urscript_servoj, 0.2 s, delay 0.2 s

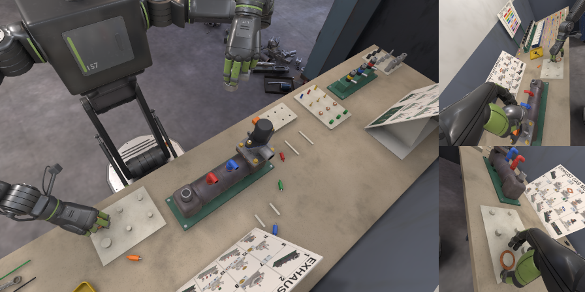R joints 78 72 -110 111 75 -25 -3, 413 -269 31, 0 0 -100, 71 71 0, 51, tips 15 14 125, 24 80 125, 6 80 125, -9 41 66, -21 39 59. L joints 84 57 -41 110 97 -96 9, 421 224 403, 0 0 -100, -71 70 0, 24, tips 15 -26 124, 24 -65 125, 7 -66 125, -10 -43 55, -22 -42 50. Torso joints 443. Base. Camera 772 -100 821, -40 35 -85, 58 81 6
servoj([1.3564, 1.2642, -1.9271, 1.9427, 1.3106, -0.4325, -0.0465]) # right
rq_move(119) # right
set_thumb([0.015, 0.014, 0.125]) # right
set_index([0.024, 0.080, 0.125]) # right
set_middle([0.006, 0.080, 0.125]) # right
set_ring([-0.009, 0.041, 0.066]) # right
set_little([-0.021, 0.039, 0.059]) # right
servoj([1.4682, 0.9952, -0.7098, 1.9276, 1.6908, -1.6741, 0.1657]) # left
rq_move(191) # left
set_thumb([0.015, -0.026, 0.124]) # left
set_index([0.024, -0.065, 0.125]) # left
set_middle([0.007, -0.066, 0.125]) # left
set_ring([-0.010, -0.043, 0.055]) # left
set_little([-0.022, -0.042, 0.050]) # left
set_torso([0.443])
set_base([0.000, 0.000, 0.0000])

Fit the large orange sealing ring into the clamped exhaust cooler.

servoj([1.3256, 1.2462, -1.9308, 1.9185, 1.2860, -0.4033, -0.0345]) # right
rq_move(118) # right
set_ring([-0.009, 0.041, 0.067]) # right
set_little([-0.021, 0.039, 0.058]) # right
servoj([1.4700, 0.9941, -0.7099, 1.9265, 1.6909, -1.6754, 0.1661]) # left
rq_move(232) # left
set_thumb([0.019, -0.052, 0.115]) # left
set_index([0.022, -0.053, 0.121]) # left
set_middle([0.006, -0.053, 0.119]) # left
set_little([-0.021, -0.041, 0.051]) # left
set_base([0.000, 0.000, -0.0002])
